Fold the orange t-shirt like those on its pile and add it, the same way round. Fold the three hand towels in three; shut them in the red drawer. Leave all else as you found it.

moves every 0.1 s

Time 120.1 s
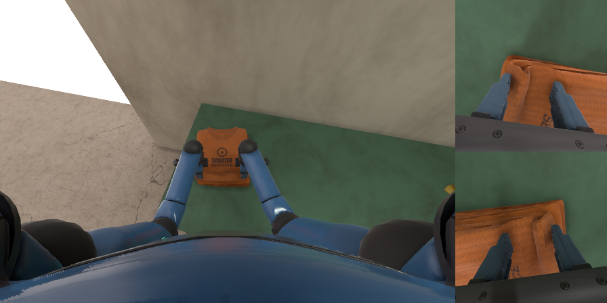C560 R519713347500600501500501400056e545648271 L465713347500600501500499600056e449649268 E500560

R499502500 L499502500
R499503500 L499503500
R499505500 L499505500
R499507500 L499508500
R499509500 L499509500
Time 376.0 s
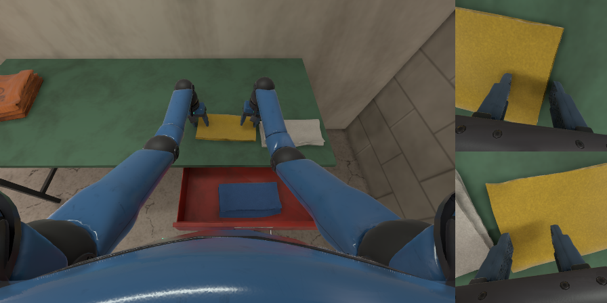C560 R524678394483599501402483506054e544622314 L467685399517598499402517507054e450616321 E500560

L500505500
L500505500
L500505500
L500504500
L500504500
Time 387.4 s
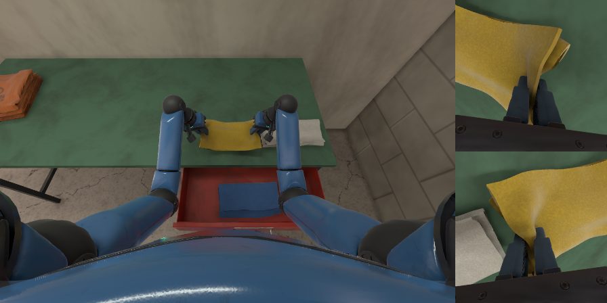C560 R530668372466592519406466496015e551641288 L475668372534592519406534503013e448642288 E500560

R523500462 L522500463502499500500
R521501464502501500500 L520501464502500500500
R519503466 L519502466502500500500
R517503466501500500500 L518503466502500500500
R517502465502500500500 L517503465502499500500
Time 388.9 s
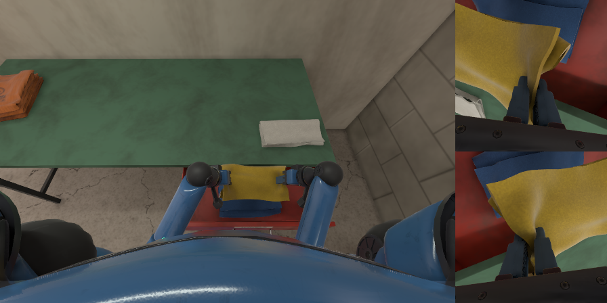C560 R552675320466591525406466495015e547649234 L498675320533591526406533505012e440650242 E500560

R500520491493499500500 L504521491493501500500
R500524493493499500500 L504524493493501500500
R500525494493498500500 L504525494493501500500
R500525495494498500500 L503525496493501499500
R499525497495499500500 L503525498494501499500
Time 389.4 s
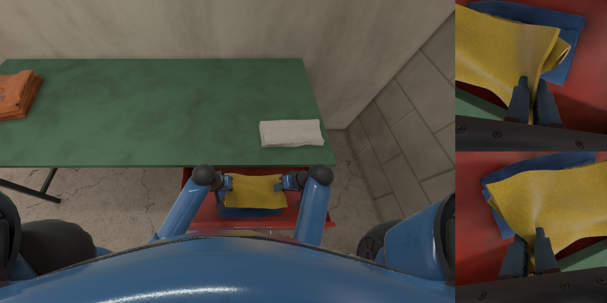C560 R551689316465593512406465498015e548649234 L501689316534593512406534502012e440650242 E500560

R498526499495500499500 L503526499495501500500
R498527500495499499500 L503527499496501500500
R497526500496499500500 L503527499496500500500
R497524500496499500500 L502525500496500500500
R498522499496499500500 L501522500496501500500
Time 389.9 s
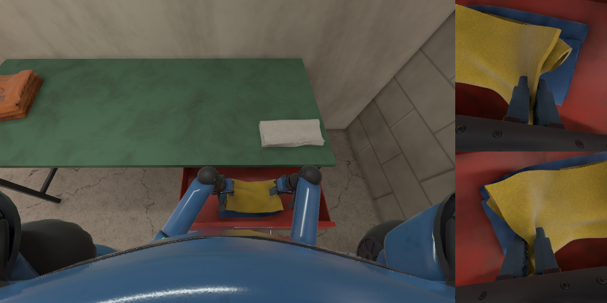C560 R550704316466594503406466499015e549650236 L502704316534594503406534500012e442650244 E500560

R500519500497500500500 L500518500497501500500
R501515500 L499515500
R501513500500500499500 L498513499499500501500
R502512499 L498512499
R502511499499500499500 L498510500
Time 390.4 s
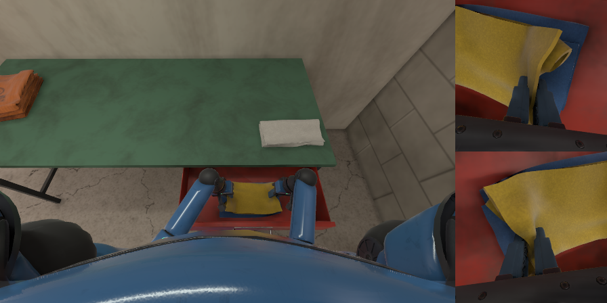C560 R551712315466594501406466500015e549650238 L501712315533594500406533500012e443651246 E500560

R502510500 L497510500
R502509500499499499500 L498509500499499501500
R502508500500499498500 L498509500499499502500
R502507500500500498500 L498507500500500502500
R502507499500500498500 L498507500
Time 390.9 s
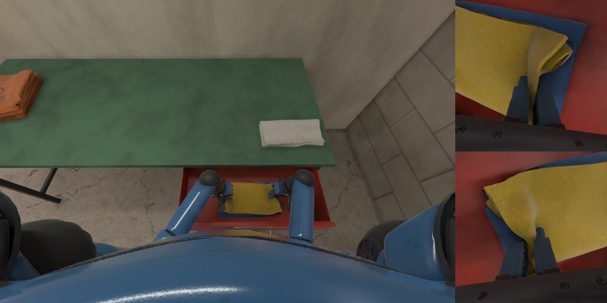C560 R552717315469595500405469500015e550650239 L500717315531595500405531500012e443651246 E500560

R502507500 L498507500500500502500
R502506500500500498500 L498506500
R502506500 L498506500500500502500
R501506500500500498500 L498506500500500503500
R501505500500500497500 L499505500500500503500
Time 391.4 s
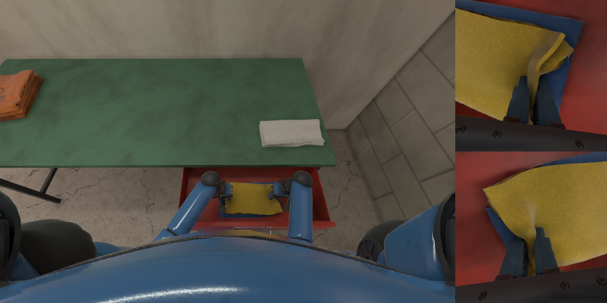C560 R553720316472596500404472500015e550650239 L499720316527596500404527500013e443651247 E500560

R501504500500500497500 L499504500
R501503500 L499503500500500502500
hold
hold
R500499500 L500499500
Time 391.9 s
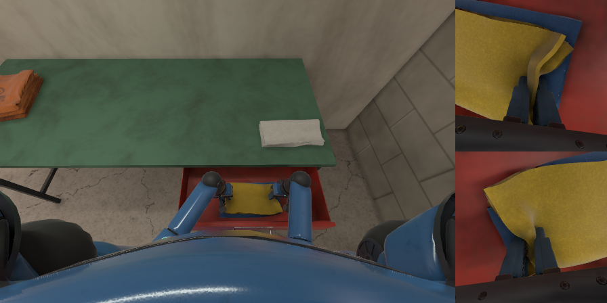C560 R553721316474597500403474500015e550650239 L499721316526597500403526500013e444651248 E500560

R500497500500500500507 L500497500500500500510
R501497500500500499500 L499498499
R503498500500500499512 L497499499500500501515
R505499500500500499500 L495499500500499502500
R506499500500500499521 L493499500500499502525
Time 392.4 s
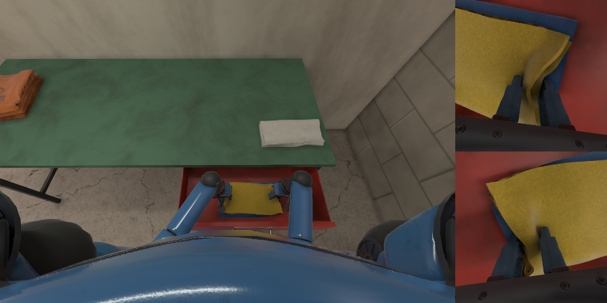C560 R554720316475597500403475500027e550650239 L498720315525597500403525500028e443651247 E500560

R507499500500500498500 L493498500500500502500
R508499500500500498514 L493498500500500501514
R508498500 L493498500500500501500
R507497500500500499500 L493498500
R505496500500500498500 L494496500500500502500
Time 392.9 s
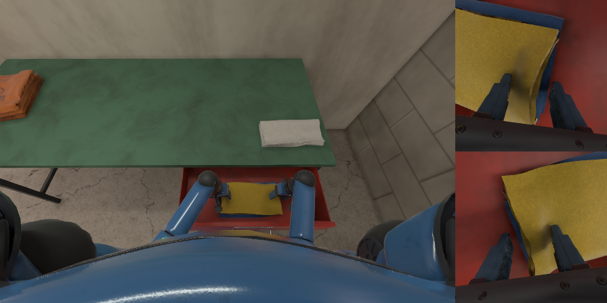C560 R558719315477597500403477500054e550650239 L494719315523597500403523500054e443651246 E500560

R504494500500500498500 L495493500500500503500
R504490500500500498500 L496490500
R504488500500500498500 L497488500500500502500
R503485500501500498500 L498486501501500502500
R502482501502500499500 L498483501
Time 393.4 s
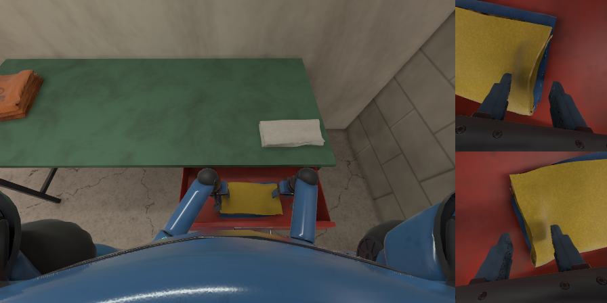C560 R560712316481598501402481500054e549650238 L492712316519598501402519500054e442651245 E500560

R501478503502500499500 L498478502502500501500
R501475504502500499500 L499474504
R501471505502500499500 L500471505502500501500
R500471505502500500500 L500470505502500501500
R500481503 L500481503
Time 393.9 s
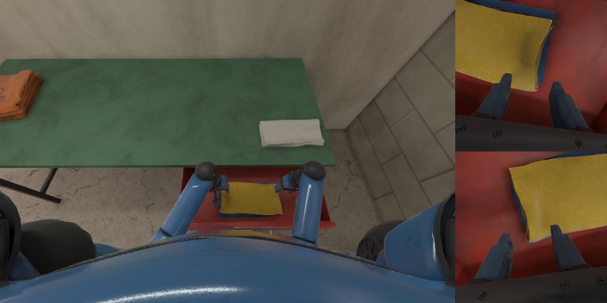C560 R561698318482598505402482499054e550650238 L492698318517598505402517501054e443651246 E500560

hold
hold
L500500500
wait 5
R499484501503501500500 L500485501503499500500
R499470503506501500500 L500470503506499500500
